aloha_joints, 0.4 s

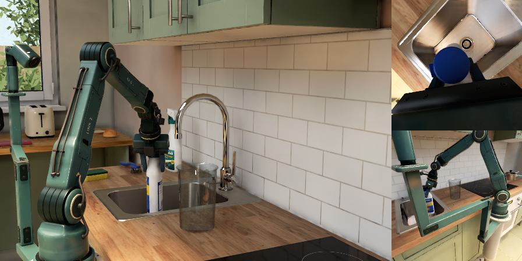R joints -33 21 105 -8 31 -12, 411 313 1034, 26 32 -91, 78 -63 0, 48. Camera -323 -1019 1379, 55 82 -14, 83 -56 0
[-0.584, 0.369, 1.825, -0.141, 0.538, -0.207, 0.44]

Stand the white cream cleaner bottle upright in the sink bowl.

[-0.618, 0.464, 1.953, -0.125, 0.319, -0.211, 0.38]
